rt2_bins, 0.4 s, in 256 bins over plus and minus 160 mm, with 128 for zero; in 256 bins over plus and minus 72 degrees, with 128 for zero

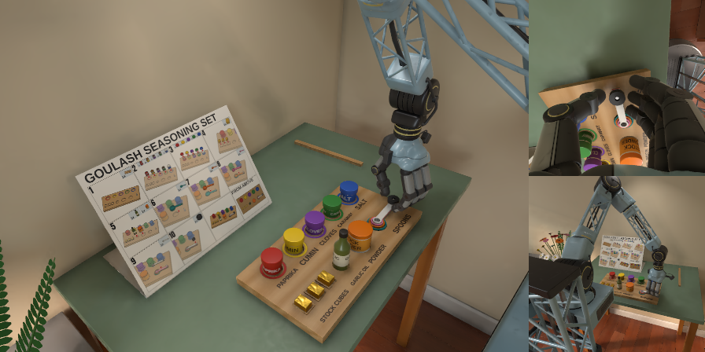R 504 -248 62, -2 2 -100, -98 17 2, 38, tips 0 -32 175, 30 29 178, 0 29 178, -30 29 178. Camera 166 518 686, 60 -55 -58, -70 -72 -5

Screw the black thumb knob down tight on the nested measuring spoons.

0 134 128 128 129 128 204 192 128 128 128 128 128 128 128 128 128 128 128 128
